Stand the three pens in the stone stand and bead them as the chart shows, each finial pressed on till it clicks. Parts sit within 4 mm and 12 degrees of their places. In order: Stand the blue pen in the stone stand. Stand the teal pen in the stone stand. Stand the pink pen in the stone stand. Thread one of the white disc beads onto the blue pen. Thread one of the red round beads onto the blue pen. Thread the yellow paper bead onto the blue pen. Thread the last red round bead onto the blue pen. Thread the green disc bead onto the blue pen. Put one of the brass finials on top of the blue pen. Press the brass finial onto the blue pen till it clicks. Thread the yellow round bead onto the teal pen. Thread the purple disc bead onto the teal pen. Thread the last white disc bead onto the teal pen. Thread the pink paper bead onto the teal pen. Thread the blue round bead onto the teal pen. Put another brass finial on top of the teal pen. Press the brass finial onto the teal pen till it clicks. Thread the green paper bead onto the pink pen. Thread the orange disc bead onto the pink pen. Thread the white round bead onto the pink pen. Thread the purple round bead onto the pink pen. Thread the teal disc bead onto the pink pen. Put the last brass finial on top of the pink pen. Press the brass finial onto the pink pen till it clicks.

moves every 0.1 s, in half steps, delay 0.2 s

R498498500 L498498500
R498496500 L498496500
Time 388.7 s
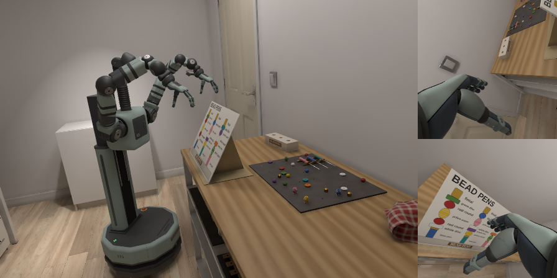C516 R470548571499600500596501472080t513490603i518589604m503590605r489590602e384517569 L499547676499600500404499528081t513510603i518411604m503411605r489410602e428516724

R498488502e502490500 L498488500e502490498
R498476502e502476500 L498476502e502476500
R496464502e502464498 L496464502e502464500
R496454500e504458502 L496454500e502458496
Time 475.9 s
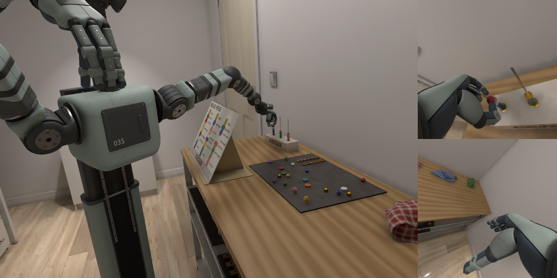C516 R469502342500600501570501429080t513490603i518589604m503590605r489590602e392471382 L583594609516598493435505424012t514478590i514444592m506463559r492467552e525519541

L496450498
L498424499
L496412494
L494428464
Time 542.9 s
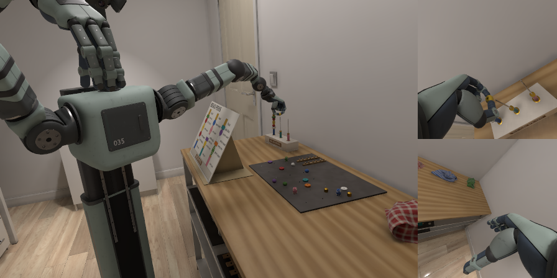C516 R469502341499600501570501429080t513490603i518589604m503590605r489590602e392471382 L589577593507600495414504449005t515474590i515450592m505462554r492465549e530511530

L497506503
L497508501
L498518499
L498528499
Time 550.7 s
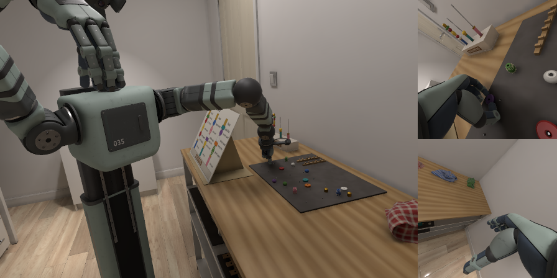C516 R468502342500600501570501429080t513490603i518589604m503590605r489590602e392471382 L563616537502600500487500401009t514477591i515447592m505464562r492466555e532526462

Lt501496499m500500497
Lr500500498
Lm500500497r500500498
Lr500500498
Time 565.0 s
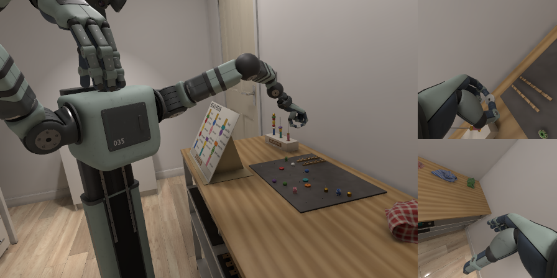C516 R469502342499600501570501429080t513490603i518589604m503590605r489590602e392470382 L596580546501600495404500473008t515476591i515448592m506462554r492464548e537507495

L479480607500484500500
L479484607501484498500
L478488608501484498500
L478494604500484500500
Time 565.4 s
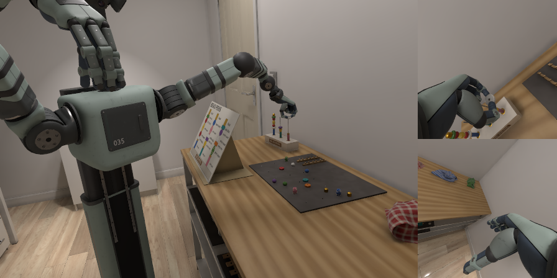C516 R468502342500600501570501429080t513490603i518589604m503590605r489590602e392470382 L592574569502600495407500462008t515476591i515448592m506462554r492464548e535506512

L479498591500486500500
L484506570501490498500
L489514539503494499500
L495514515
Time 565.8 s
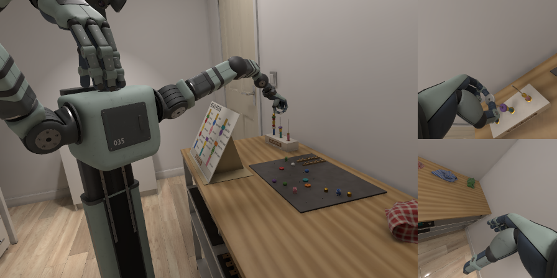C516 R469502342500600501570501429080t513490603i518589604m503590605r489590602e392470382 L588573591502600495412500452008t515476591i515448592m506462554r492464548e529510530

L498506504
hold
L496498500
hold
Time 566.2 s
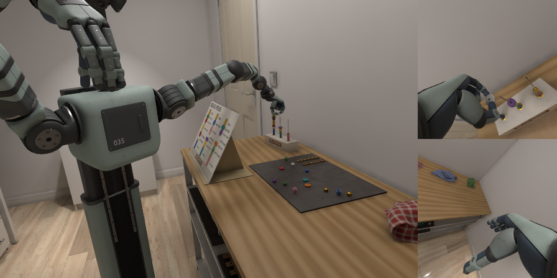C516 R469502342499600501570501429080t513490603i518589604m503590605r489590602e392470381 L587576597502600496414500449008t515476591i515448592m506462554r492464548e528513534

L497498497497500501500
L499498493494500504500
L501500492491500505500
L501500492491500505500
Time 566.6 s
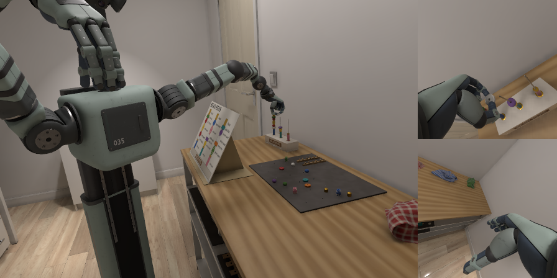C516 R468502342500600500570501429080t513490603i518589604m503590605r489590602e392470382 L587576597502600495414500449008t515476591i515448592m506462554r492464548e528513534

L501498492491500505500
L500498489490500507500
L500500491493500506500
L499502493494500504500
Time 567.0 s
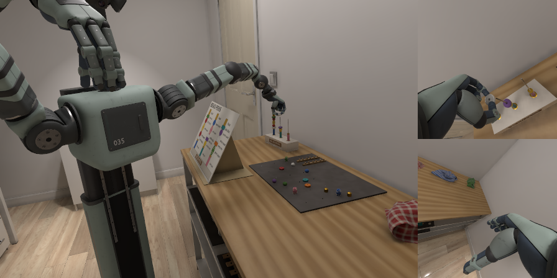C516 R469502342500600501570501429080t513490603i518589604m503590605r489590602e392470382 L588577595498599489414493450008t515476591i515448592m506462554r492464548e526514539

L498506495495500502500
L499506497497500501500
L498508499
L497508501
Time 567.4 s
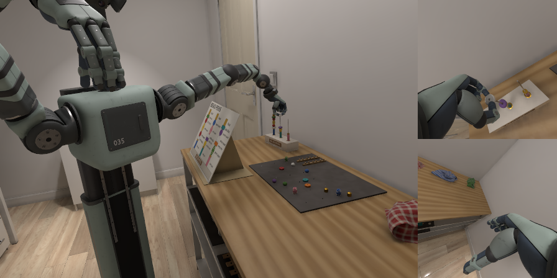C516 R469502342500600501570501429080t513490603i518589604m503590605r489590602e392470382 L589578593495599484414488450008t515476591i515448592m506462554r492464548e523517543

L496514500
L496524500
L497534501
L497538501
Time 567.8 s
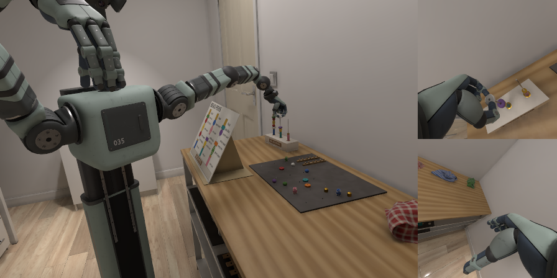C516 R469502342500600501570501429080t513490603i518589604m503590605r489590602e392470382 L589580593495599484414487450008t515476591i515448592m506462554r492464548e523518543

L497536503
L497530501
L497522501
hold
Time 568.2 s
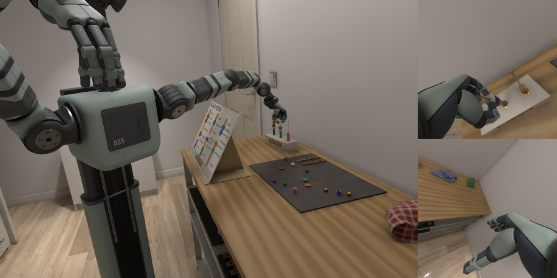C516 R469502342500600501570501429080t513490603i518589604m503590605r489590602e392470382 L589588593495599484414487450008t515476591i515448592m506462554r492464548e524522543

hold
hold
hold
hold
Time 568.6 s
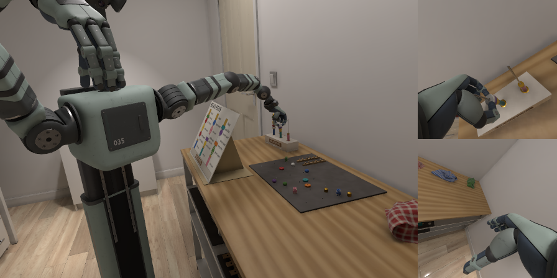C516 R468502342500600501570501429080t513490603i518589604m503590605r489590602e392470382 L589591594495599484414487450008t515476591i515448592m506462554r492464548e524524544

hold
Le497492501
L497496501e499484497
Le496480498
Lt501496498i501503499
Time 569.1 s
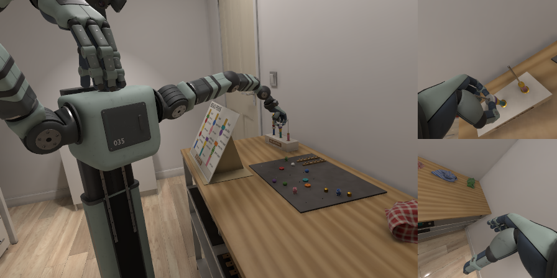C516 R469502342499600501570501429080t513490603i518589604m503590605r489590602e392471382 L589591594495599484414487450008t515476591i515448592m506462554r492464548e524522544

Lt500498499i500501500
Lt500501500i500499500
hold
Lt500501500
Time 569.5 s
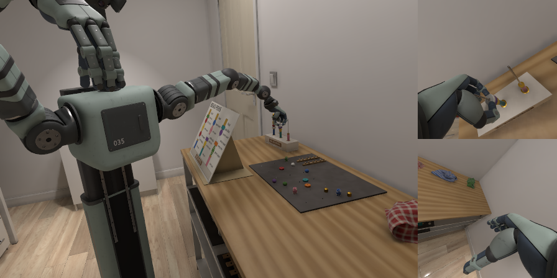C516 R468502342500600501570501429080t513490603i518589604m503590605r489590602e392471382 L589591593495599484414487450008t515476591i515448592m506462554r492464548e523520544

Lt500502500i500499500
Lt500503500i500497500
Lt499504500i499494500m500501502r500501502
Lt499502500m500501504r500501504
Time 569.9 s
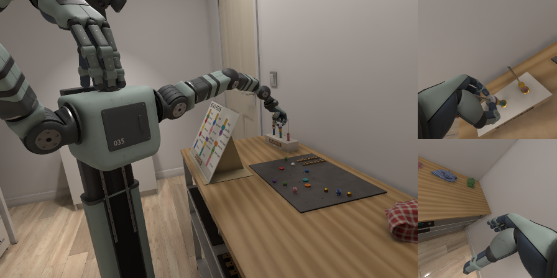C516 R469502342500600501570501429080t513490603i518589604m503590605r489590602e392471382 L589591593495599484414487450011t515478591i515447592m506462554r492464548e523520544

Lm500501506r500502505
Lr500501505
Lm500500504
L497496501r500500502
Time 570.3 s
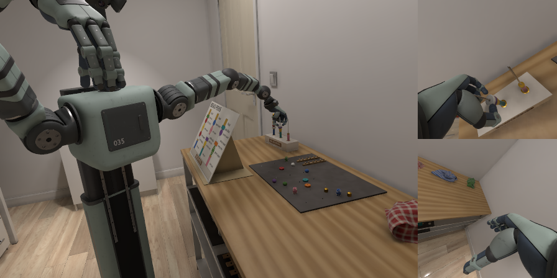C516 R469502342500600501570501429080t513490603i518589604m503590605r489590602e392471382 L589591594495599484414487450015t514480591i514441592m506464560r492466553e523520544

L496478498
L496454498r500500501
L497426497
L495410491
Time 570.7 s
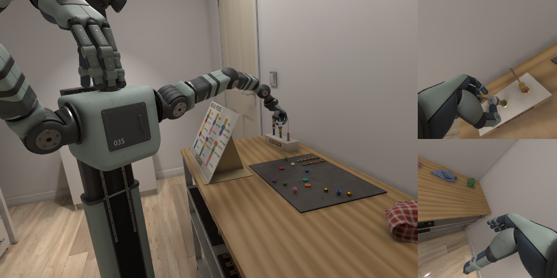C516 R469502342499600501570501429080t513490603i518589604m503590605r489590602e392471382 L589587594494598484414487450015t514480591i514441592m506464562r492466555e523518543

L491432465501496498500
L487468435501494498500
L485494410499492497500
L484502397500492496500
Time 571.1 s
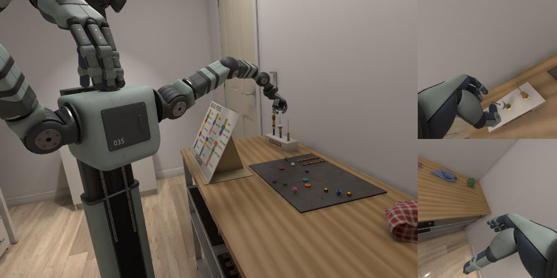C516 R468502342500600500570501429080t513490603i518589604m503590605r489590602e392471382 L588574589496599484415488448015t514480591i514441592m506464562r492466555e524509539

L480508393500492496500
L474514390500490496500
L473518392499490497500
L473522392499490497500
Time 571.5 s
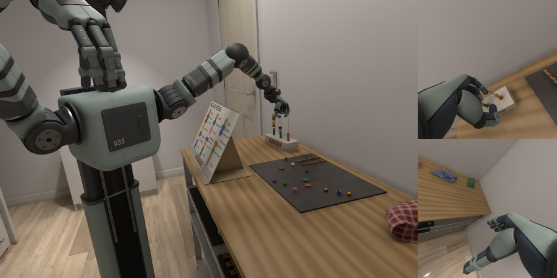C516 R469502341499600501570501429080t513490603i518589604m503590605r489590602e392471382 L585575564501599484419491443015t514480591i514441592m506464562r492466555e530496508

L473528392499490497500
L473530392499490497500
L475530393500490496500
L474528395500490496500
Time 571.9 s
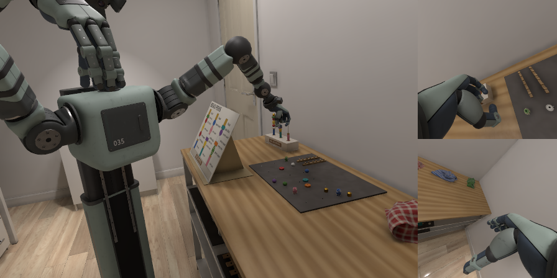C516 R469502342500600500570501429080t513490603i518589604m503590605r489590602e392470382 L580580543504599484422493437015t514480591i514441592m506464562r492466555e530493491

L473528394497490497500
L473528392497490497500
L475530393500490496500
L475530393500492496500
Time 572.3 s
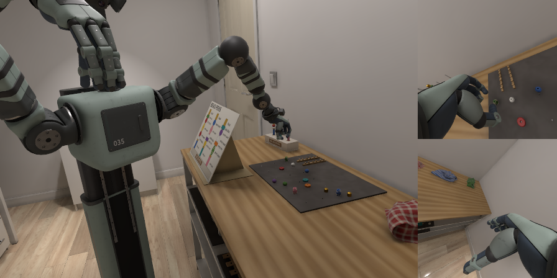C516 R469502342499600501570501429080t513490603i518589604m503590605r489590602e392470382 L575587520508598484427495432015t514480591i514441592m506464562r492466555e524494470

L473530392499492497500
L474530395499490497500
L474530395499490497500e439514440
L474530395500490496500e448498464
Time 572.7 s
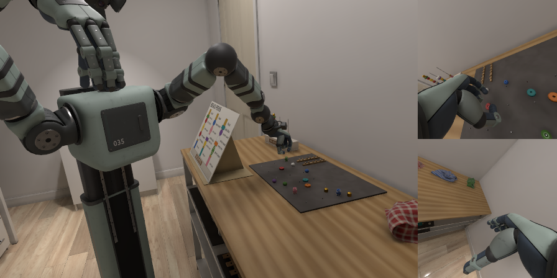C516 R468502341500600501570501429080t513490603i518589604m503590605r489590602e392470382 L571593497512598485432497427015t514480591i514441592m506464562r492466555e513499450

L479530399500490496500e464492482
L484536408499492497500e486498492
L489540425499494497500e506506501
L498538455e523512508
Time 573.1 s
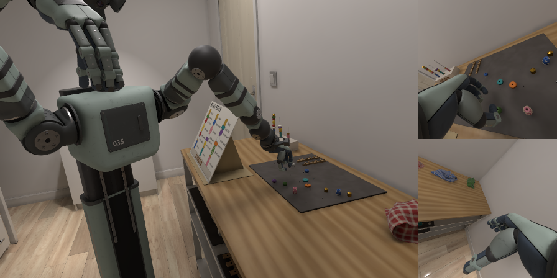C516 R468502341500600501570501429080t513490603i518589604m503590605r489590602e392471382 L566600474517598486437500422015t514480591i514441592m506464562r492466555e502500441

L504528482500498500500e526514510
L503514497e517508505
hold
hold
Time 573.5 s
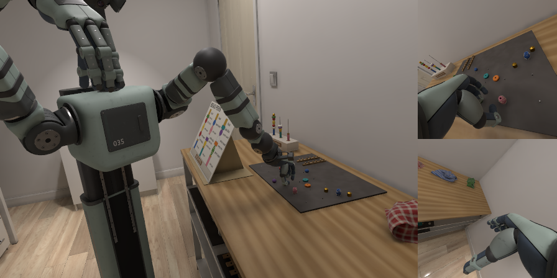C516 R468502341500600501570501429080t513490603i518589604m503590605r489590602e392470382 L566607465518598487439500421015t514480591i514441592m506464562r492466555e505502442

hold
hold
hold
L501500503
L501500503
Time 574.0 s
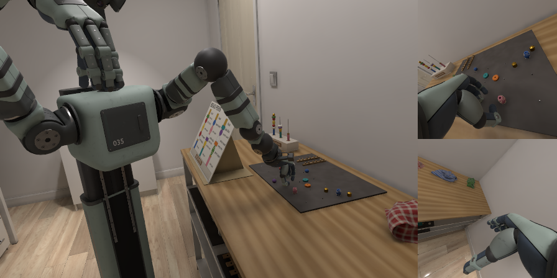C516 R468502341500600501570501429080t513490603i518589604m503590605r489590602e392470382 L566607465518598487439500421015t514480591i514441592m506464562r492466555e506502442

hold
hold
L505510498t501497500i501502500
L510522491t501497499i501503499
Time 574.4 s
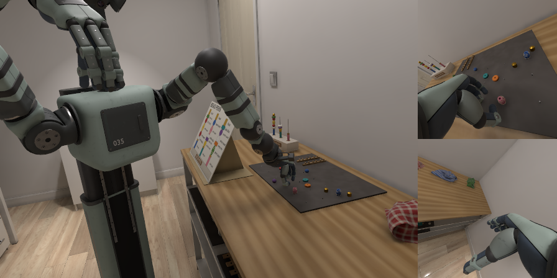C516 R468502341500600501570501429080t513490603i518589604m503590605r489590602e392470382 L566607466518598487439500421015t514480591i514441592m506464562r492466555e506502442

L510526491t500499500i500502500
L510522493t500500499i500501499
L506520496t500497499i500503499m500500498r500500498
L503516499t500501500i500501500m499500500r500500501
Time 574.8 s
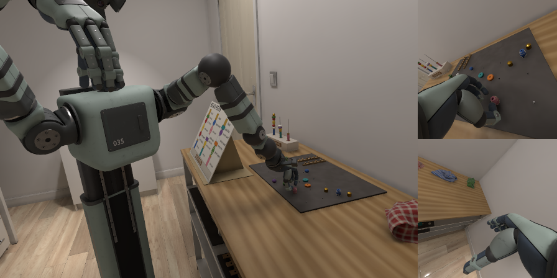C516 R468502341500600501570501429080t513490603i518589604m503590605r489590602e392470382 L569612463518598487439500421012t514478590i514444591m506464562r492466555e508507441

L502508501t500499500i500502500m500500499r500500499
L499502502t500501501i500498501m500500501r500500501
hold
hold
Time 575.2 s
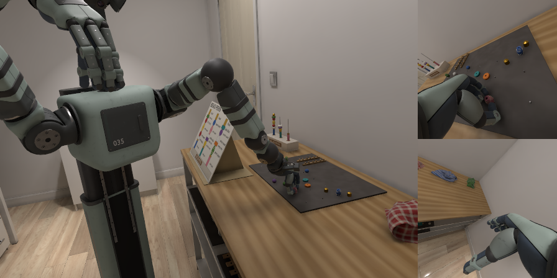C516 R468502341500600501570501429080t513490603i518589604m503590605r489590602e392470382 L570614463518598487439500421010t514477590i515445591m505464561r492466555e509509441

hold
Lt500498500i500502500
Lt500495500i500505500
Li500505500
Li500505500
Li500505500
Lt500503499i500501499
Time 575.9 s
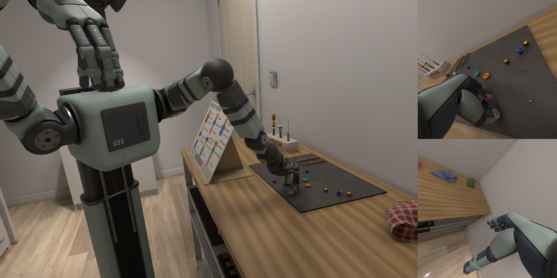C516 R468502341500600501570501429080t513490603i518589604m503590605r489590602e392470382 L570614463518598487439500421006t514474591i515447592m505464562r492466555e509509441

Lt501500498i501502498m500500499r500500499
Lt501498498i501503498m500500497r500500497
Lt500497499
Lt500497499i500504499m500500497
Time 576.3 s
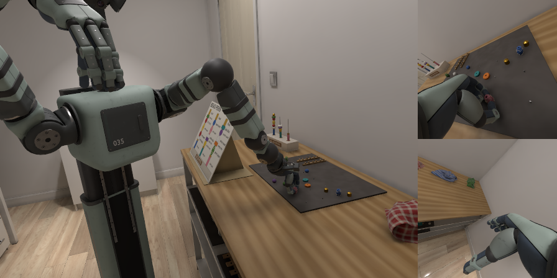C516 R468502341500600501570501429080t513490603i518589604m503590605r489590602e392470382 L570614463518598487439500421005t515475590i515450591m505464562r492466555e509509441

Lm500500497r500500498
Lt500496499r500500498
Li501504499m500500497r500500498
L499498502r500500498
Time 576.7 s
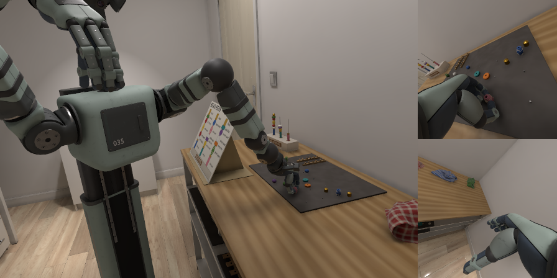C516 R468502341500600501570501429080t513490603i518589604m503590605r489590602e392470382 L570614463518598487439500421004t515474590i515451591m505463557r492466552e509509441

L499492502
L499482502
L498464504m500499499r500499499
L501450512
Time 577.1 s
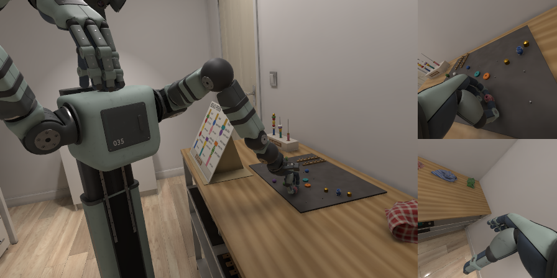C516 R468502341500600501570501429080t513490603i518589604m503590605r489590602e392470382 L570614463518598487439500421004t514474590i516451592m505463555r492466550e509509441

L505446539500504500500
L509450568500506500500
L513458589498508499500
L515464600498508499500
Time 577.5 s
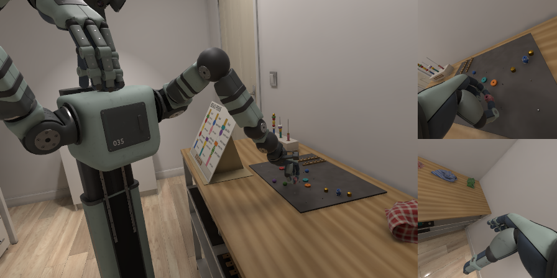C516 R468502341500600501570501429080t513490603i518589604m503590605r489590602e392470382 L570605467518598487438500421005t514474590i516451592m505463554r492465549e508501444

L514466607500508500500
L515468605500508500500
L513468604501508498500e531478568
L513468604501508498500
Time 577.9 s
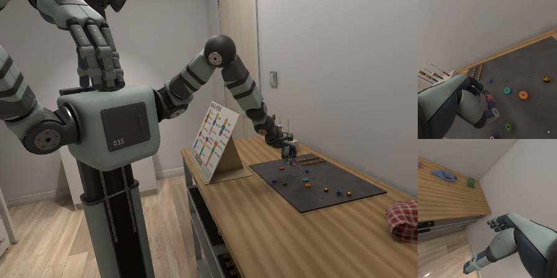C516 R468502342500600501570501429080t513490603i518589604m503590605r489590602e392470382 L573597487517597485434500425005t514474590i516451592m505462554r492465549e514492456

L513466604501508498500
L513466604500508500500
L513468604500510500500
L513468604501510498500
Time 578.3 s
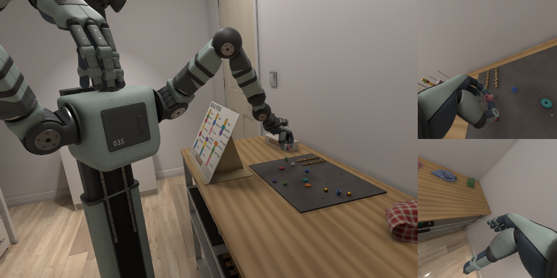C516 R468502341500600501570501429080t513490603i518589604m503590605r489590602e392470382 L576590512516597484429500430005t514474590i516451592m505462554r492465549e521486478

L513466604503508499500
L513466604502508501500
L511466603500508500500
L511468603501508498500
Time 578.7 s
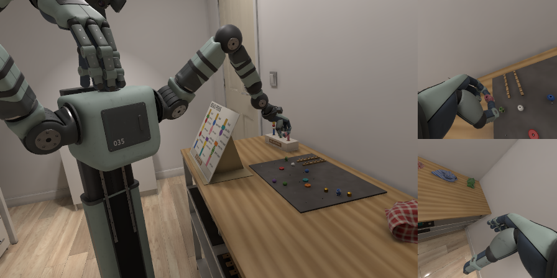C516 R468502342500600501570501429080t513490603i518589604m503590605r489590602e392470382 L579584532515597483425500434005t514474590i516451592m505462554r492465549e522484493

L512470602501508498500
L511470603500510500500
L512474606500510500500
L512480606501508498500e505542572
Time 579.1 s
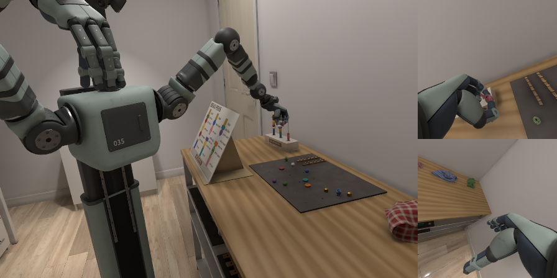C516 R469502342500600501570501429080t513490603i518589604m503590605r489590602e392470382 L582578554514597482421500439005t514474590i516451592m505462554r492465549e522485510

L512486606501508498500e510556570
L511490603500508500500e508570576
L510494596500508500500e500578579
L507496582501506498500e492576577
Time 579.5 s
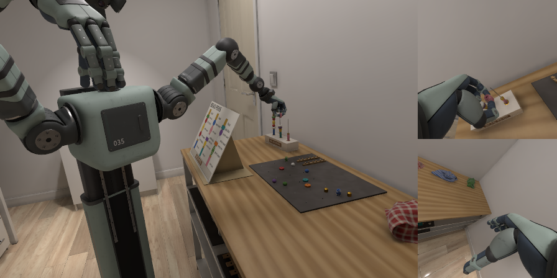C516 R469502342500600501570501429080t513490603i518589604m503590605r489590602e392470382 L586574580512597481416500445005t514474590i516451592m505462554r492465549e523497530

L505502557501504498500e489564561
L503508532e491546540
L501504513501502498500e495528522
hold
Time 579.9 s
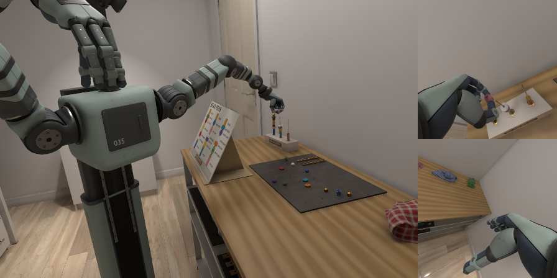C516 R469502342500600500570501429080t513490603i518589604m503590605r489590602e392471382 L588574595511597480414500449005t514474590i516451592m505462554r492465549e521508541

hold
hold
hold
hold
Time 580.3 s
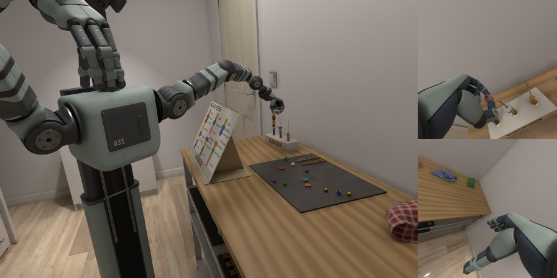C516 R469502341499600501570501429080t513490603i518589604m503590605r489590602e392471382 L588575596511597481414500450005t514474590i516451592m505462554r492465549e521512544

L496498500
L495498498
L495496498t501496499i500504498r500499499
hold
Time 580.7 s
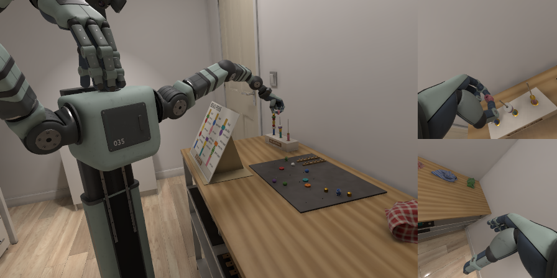C516 R469502342500600501570501429080t513490603i518589604m503590605r489590602e392471382 L588575596512597481414500449005t514474590i516451592m505462554r492465549e521511543

hold
hold
L497500497499500497500
L500502491499500493500
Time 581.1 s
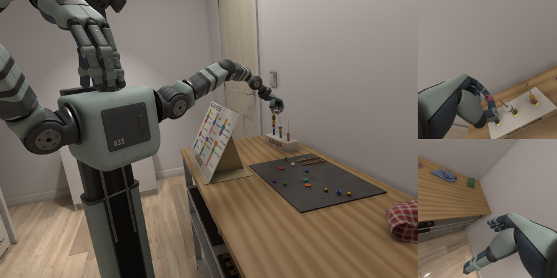C516 R469502342500600501570501429080t513490603i518589604m503590605r489590602e392471382 L588575596512597481414500449004t515474590i515451592m505462554r492464548e521511543

L500500489498500490500
L500500491498500490500e509502489
L500502491498500490500e510506491
L499506493499500493500e510508493
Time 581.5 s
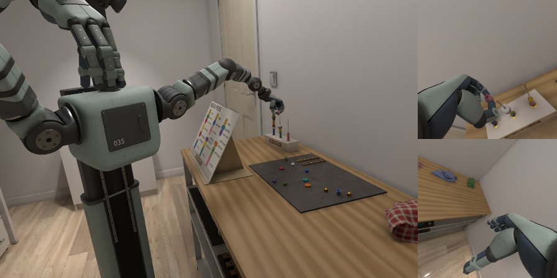C516 R469502342500600501570501429080t513490603i518589604m503590605r489590602e392471382 L588575595516597480414503449004t515474590i515451592m505462554r492464548e521510542

L500506496e506508496
L498506499e506512501
L496506500
L496506500
